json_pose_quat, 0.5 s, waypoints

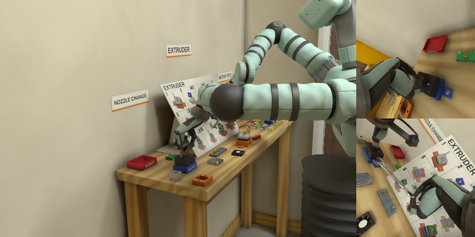R 502 -137 122, -1 0 -100, 99 10 -1, 0, tips 15 29 91, 15 49 92, 5 29 64. L 578 80 68, 0 1 -100, -73 -68 0, 0, tips 15 -30 90, 15 -48 92, 6 -38 53. Base. Camera 296 1050 404, 29 -93 -22, -96 -29 -4
{"right": {"position": [0.502, -0.137, 0.122], "rotation": [0.003, -0.670, -0.742, 0.002], "gripper": 0.000, "thumb": [0.015, 0.029, 0.091], "index": [0.015, 0.049, 0.092], "middle": [0.005, 0.029, 0.064]}, "left": {"position": [0.578, 0.080, 0.068], "rotation": [0.003, -0.916, 0.401, 0.002], "gripper": 0.000, "thumb": [0.015, -0.030, 0.090], "index": [0.015, -0.048, 0.092], "middle": [0.006, -0.038, 0.053]}, "base": [0.000, 0.000, 0.000]}

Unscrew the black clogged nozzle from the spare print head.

{"right": {"position": [0.502, -0.137, 0.123], "rotation": [0.004, -0.673, -0.740, 0.002], "thumb": [0.019, 0.055, 0.070], "index": [0.021, 0.026, 0.071]}, "left": {"rotation": [0.002, -0.831, 0.556, 0.003], "gripper": 0.004, "thumb": [0.015, -0.028, 0.090], "index": [0.015, -0.050, 0.092], "middle": [0.006, -0.037, 0.054]}}
